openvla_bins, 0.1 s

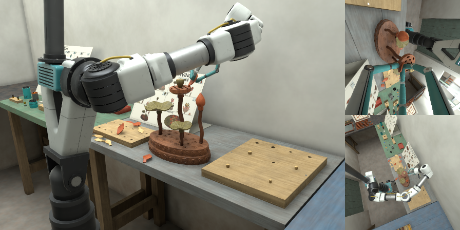R 84 -147 1224, -58 81 8, -78 -53 -34, 6, tips 0 -17 199, 6 2 200, -4 3 200. Base. Camera 543, -4 -95 -31

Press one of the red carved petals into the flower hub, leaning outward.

129 127 128 128 128 128 11 128 126 128 129 129 128 127 129 128 128 128 128
